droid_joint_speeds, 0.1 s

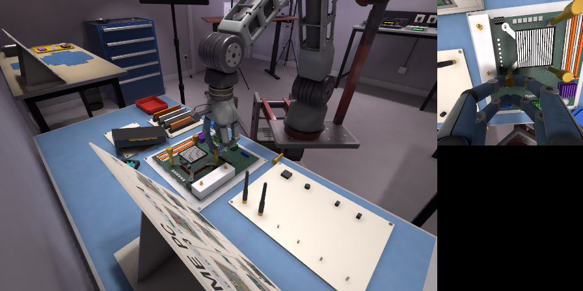R joints 47 18 106 0 55 93, 662 -367 77, 1 0 -100, -76 -65 0, 11, tips 18 -14 147, 18 13 147, -18 6 144, -18 -5 144. Torso joints 260. Base. Camera 1159 -365 439, -81 -1 -59, -1 100 -1

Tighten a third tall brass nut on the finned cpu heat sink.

[-0.07, 0.06, -0.09, 0.03, 0.10, 2.16, 1.00, 0.000, 0.000, 0.000, 0.000, 0.000, 0.000, 0.000, 0.000, 0.000, 0.000, 0.000, 0.000, 0.000, 0.000, 0.000, 0.00]
